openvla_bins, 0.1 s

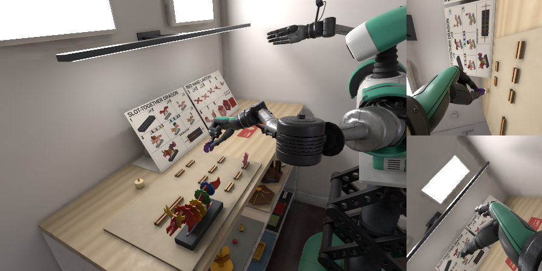R 320 -454 1081, -97 24 3, -7 -40 91, 96, tips 15 -12 123, 21 106 124, 4 106 125, -13 107 122, -28 104 102. L 34 33 919, -63 78 2, 52 44 -74, 0, tips 15 -41 124, 16 -54 125, 7 -44 66, -10 -40 59, -21 -40 53. Base. Camera 580, -10 -90 -43

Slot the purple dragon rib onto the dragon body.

128 128 128 128 128 128 255 128 128 128 128 128 128 128 128 128 128 128 128 128 128 128 127 128 117 129 140 134 0 128 128 128 128 128 128 128 128 128 128 128 128 128 128 128 128 128 128
